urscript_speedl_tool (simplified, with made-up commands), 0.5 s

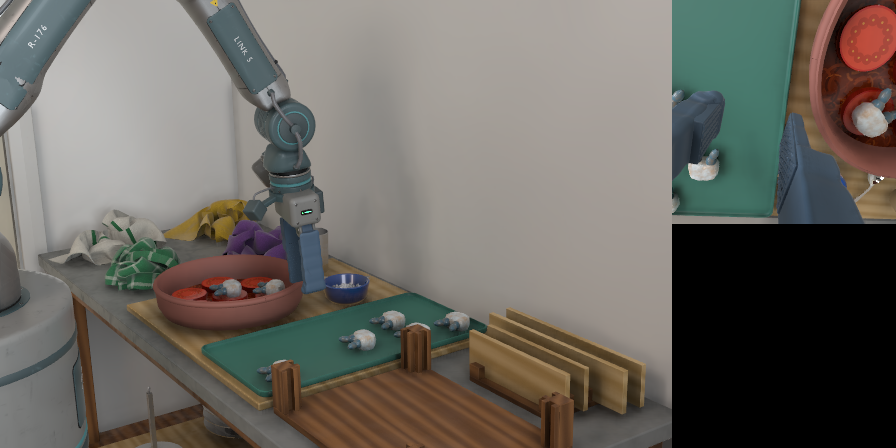R -74 522 1542, 5 99 10, -38 -7 92, 48. Base. Camera 622, -1 28 96, 100 4 0

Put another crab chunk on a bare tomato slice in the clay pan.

speedl(in_tool([-0.085, -0.177, 0.029, 0.01, 0.14, 0.01]), a=5)
rq_move(119)
set_base([0.000, 0.000, 0.000])
